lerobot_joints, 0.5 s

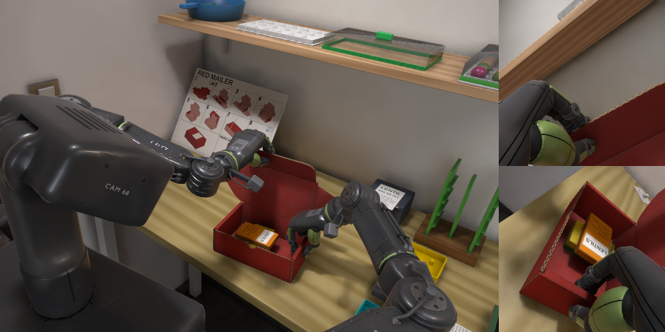R joints 82 31 -81 67 111 -68 -56, 566 -104 49, 1 0 -100, 7 100 1, 3, tips 15 38 124, 23 55 126, 7 56 124, -10 42 56, -22 42 51. L joints 110 26 -112 107 10 -71 113, 620 32 252, 78 -13 -62, -62 -1 -78, 0, tips 15 -37 124, 24 -50 125, 6 -49 124, -10 -40 60, -21 -40 54. Torso joints 416. Base. Camera -166 -315 715, 77 39 -50, 48 -88 6
{"right_j1.pos": 81.8, "right_j2.pos": 30.5, "right_j3.pos": -80.7, "right_j4.pos": 66.7, "right_j5.pos": 111.2, "right_j6.pos": -68.4, "right_j7.pos": -56.1, "right_grip.pos": 3, "right_thumb_x.pos": 14.8, "right_thumb_y.pos": 37.7, "right_thumb_z.pos": 123.7, "right_index_x.pos": 22.8, "right_index_y.pos": 54.8, "right_index_z.pos": 125.6, "right_middle_x.pos": 7.3, "right_middle_y.pos": 56.2, "right_middle_z.pos": 124.3, "right_ring_x.pos": -10.3, "right_ring_y.pos": 41.8, "right_ring_z.pos": 56.1, "right_little_x.pos": -21.8, "right_little_y.pos": 41.5, "right_little_z.pos": 51.0, "left_j1.pos": 110.3, "left_j2.pos": 25.6, "left_j3.pos": -111.7, "left_j4.pos": 107.4, "left_j5.pos": 9.7, "left_j6.pos": -71.2, "left_j7.pos": 112.7, "left_grip.pos": 0, "left_thumb_x.pos": 15.1, "left_thumb_y.pos": -36.9, "left_thumb_z.pos": 124.0, "left_index_x.pos": 23.6, "left_index_y.pos": -50.1, "left_index_z.pos": 125.2, "left_middle_x.pos": 5.7, "left_middle_y.pos": -49.1, "left_middle_z.pos": 124.3, "left_ring_x.pos": -10.0, "left_ring_y.pos": -40.0, "left_ring_z.pos": 59.7, "left_little_x.pos": -21.4, "left_little_y.pos": -39.7, "left_little_z.pos": 54.1, "t1.pos": 416.4, "forward.pos": 0.0, "left.pos": 0.0, "turn_left.pos": 0.0}

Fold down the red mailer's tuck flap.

{"right_j1.pos": 80.9, "right_j2.pos": 30.2, "right_j3.pos": -81.2, "right_j4.pos": 66.0, "right_j5.pos": 110.8, "right_j6.pos": -68.0, "right_j7.pos": -56.7, "right_grip.pos": 0, "right_thumb_x.pos": 21.2, "right_thumb_y.pos": 77.8, "right_thumb_z.pos": 100.3, "right_index_x.pos": 18.9, "right_index_y.pos": 32.7, "right_index_z.pos": 114.7, "right_middle_x.pos": 4.5, "right_middle_y.pos": 37.3, "right_middle_z.pos": 113.4, "right_ring_x.pos": -10.6, "right_ring_y.pos": 42.1, "right_ring_z.pos": 55.9, "right_little_x.pos": -21.3, "right_little_y.pos": 41.5, "right_little_z.pos": 50.9, "left_j1.pos": 102.3, "left_j2.pos": 23.9, "left_j3.pos": -117.8, "left_j4.pos": 109.3, "left_j5.pos": -18.0, "left_j6.pos": -85.2, "left_j7.pos": 121.0, "left_grip.pos": 0, "left_thumb_x.pos": 21.3, "left_thumb_y.pos": -78.4, "left_thumb_z.pos": 100.1, "left_index_x.pos": 17.5, "left_index_y.pos": -29.7, "left_index_z.pos": 114.3, "left_middle_x.pos": 4.4, "left_middle_y.pos": -31.3, "left_middle_z.pos": 112.6, "left_ring_x.pos": -10.0, "left_ring_y.pos": -42.0, "left_ring_z.pos": 56.1, "left_little_x.pos": -21.7, "left_little_y.pos": -41.7, "left_little_z.pos": 50.8, "t1.pos": 416.3, "forward.pos": 0.0, "left.pos": 0.0, "turn_left.pos": 0.0}
